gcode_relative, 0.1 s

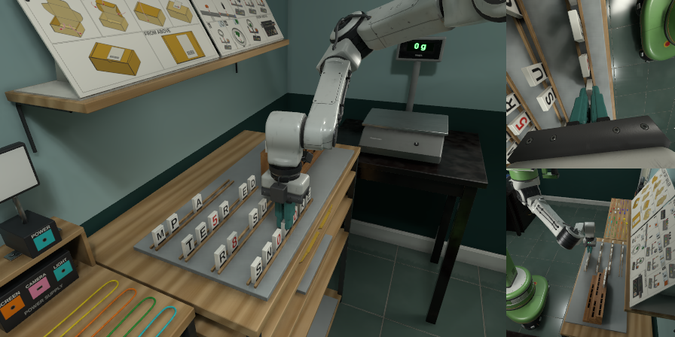R 680 49 56, 0 0 -100, -99 12 0, 9. Base. Camera 511 656 520, 33 -83 -46, -94 -35 -4

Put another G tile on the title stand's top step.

G91 G1 X4.5 Y-4.2 Z9.7 A0.0 B0.0 C0.0 S0.0
